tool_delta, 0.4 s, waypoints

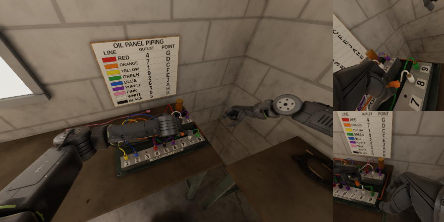R 263 392 360, -57 80 -20, -21 9 97, 16, tips 13 19 104, 13 59 105, 5 36 63, -8 33 56, -18 33 50. L 67 484 378, 19 98 5, -21 9 -97, 4, tips 13 -27 104, 14 -50 105, 5 -37 54, -8 -34 49, -18 -34 44. Base. Head 0 42. Camera 570, 0 67 74, 100 0 0

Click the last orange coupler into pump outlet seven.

R500500500500500500501t500500500i500500500m500500499r500500500l501500501 L450487421498487533496t501491498i501510497m500499499r500500500l500498498 B500500500
